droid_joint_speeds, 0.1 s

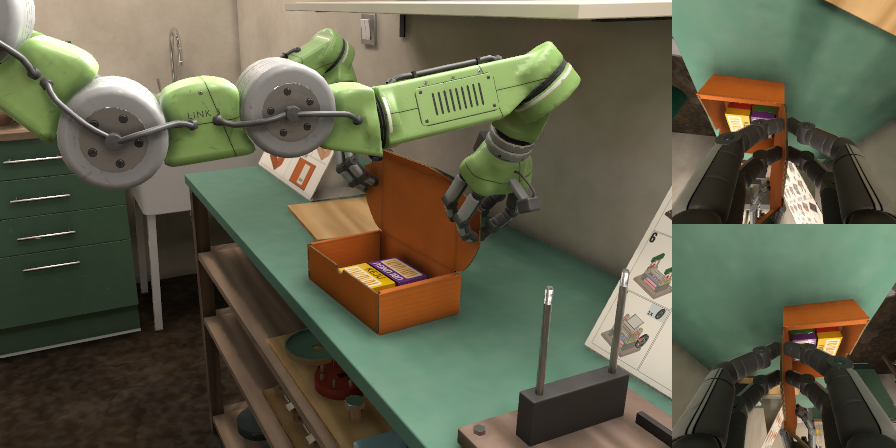R joints 7 45 38 16 73 -124 -138, 685 -148 154, 3 50 -87, -100 3 -1, 0, tips 18 -8 145, 18 6 144, -18 7 144, -18 -7 144. L joints 6 36 24 55 84 -138 -111, 665 135 152, 11 -49 -87, 98 19 1, 0, tips 19 8 145, 18 -6 144, -18 -7 144, -18 7 144. Torso joints 741. Base. Camera 144 -901 470, 38 87 -32, 92 -40 -1

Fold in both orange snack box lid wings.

[-0.05, -1.08, 1.00, 0.48, -0.29, 0.29, 1.06, 1.00, 0.000, 0.000, 0.000, 0.000, 0.000, 0.000, 0.000, 0.000, 0.000, 0.000, 0.000, 0.000, -0.10, -0.67, 0.39, 0.65, -0.50, 0.34, 0.97, 1.00, 0.000, 0.000, 0.000, 0.000, -0.010, 0.010, 0.000, -0.012, 0.010, 0.000, 0.010, 0.010, -0.007, 0.000, 0.000, 0.00]
